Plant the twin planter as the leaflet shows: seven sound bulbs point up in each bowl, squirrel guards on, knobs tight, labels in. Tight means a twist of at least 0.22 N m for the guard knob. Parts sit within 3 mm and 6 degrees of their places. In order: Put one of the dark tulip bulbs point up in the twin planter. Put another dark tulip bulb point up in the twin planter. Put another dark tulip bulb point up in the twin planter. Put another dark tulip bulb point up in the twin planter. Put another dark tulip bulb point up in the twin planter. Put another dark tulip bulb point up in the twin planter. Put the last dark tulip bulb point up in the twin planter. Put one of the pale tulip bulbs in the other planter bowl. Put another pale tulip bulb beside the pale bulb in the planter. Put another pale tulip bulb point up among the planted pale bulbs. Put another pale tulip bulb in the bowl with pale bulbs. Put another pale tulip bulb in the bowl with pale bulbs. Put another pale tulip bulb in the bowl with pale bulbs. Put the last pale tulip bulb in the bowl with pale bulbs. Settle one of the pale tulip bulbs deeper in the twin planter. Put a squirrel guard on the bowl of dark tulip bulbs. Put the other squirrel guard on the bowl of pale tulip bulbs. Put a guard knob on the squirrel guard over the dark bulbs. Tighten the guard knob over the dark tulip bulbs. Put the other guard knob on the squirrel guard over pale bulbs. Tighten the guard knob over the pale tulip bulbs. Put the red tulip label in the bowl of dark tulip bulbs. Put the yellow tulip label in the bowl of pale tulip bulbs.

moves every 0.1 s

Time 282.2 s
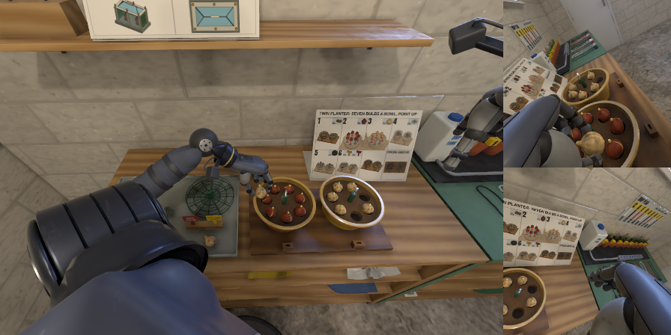C548 R591563314500600500568500573096t515488623i521606624m504606625r487607622l472604602e615544233 L510628338521597486403520490016t515474624i515431625m507456563r490458556l478458551e414614304 E543547

L562497501512515502500e550505546
L564499500513515501500e557507537
L565501498514515501500e562508528
L565504496514515501500
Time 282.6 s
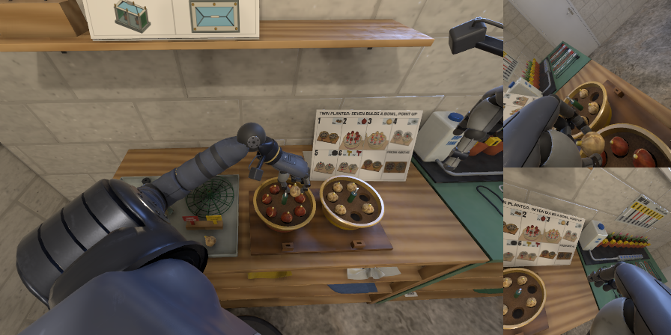C548 R591563314500600500568500573096t515488623i521606624m504606625r487607622l472604602e615544233 L536628339516599500402515516016t515474624i515431625m507456563r490458556l478458551e437616321 E543547

L565508494515514500500
L565512492516514499500
L564516490516514498500
L562519488516513497500
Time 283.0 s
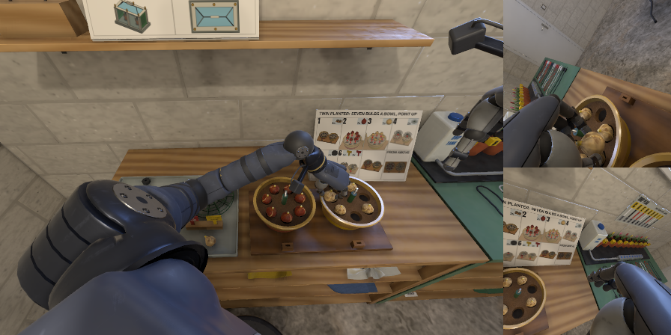C548 R591563315500600500568500573096t515488623i521606624m504606625r487607622l472604602e615544233 L563633337517597519408509539016t515474624i515431625m507456563r490458556l478458551e462618325 E543547

L556523488515512496500
L547527488514512496500
L535529490511510496500t502490498m500499500r500499500
L524528492508509496500
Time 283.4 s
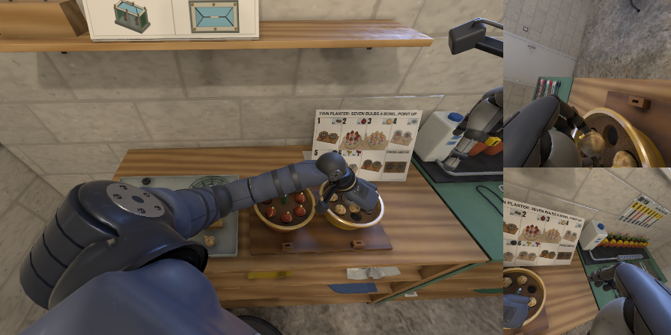C548 R591563315500600500568500573096t515488623i521606624m504606625r487607622l472604602e615544233 L583643333526590534416503555016t515474624i515432625m507455563r490458556l478458551e477619321 E543547

L513522495506506496500
L505511498503503498500
hold
hold
